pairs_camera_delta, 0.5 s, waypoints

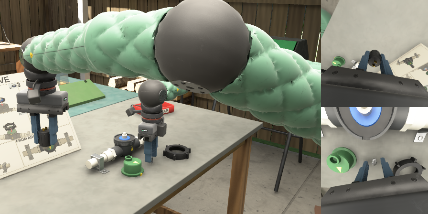R -31 157 1124, -3 95 30, 35 -27 90, 36. L -287 79 868, -3 95 30, -99 -6 10, 30. Camera 511, 3 -95 -30

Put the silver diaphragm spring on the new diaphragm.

R: position x=-1 y=+9 z=+3 rotation rx=+0.0 ry=+0.0 rz=+0.1 | L: position x=+0 y=+0 z=+0 grip=-14
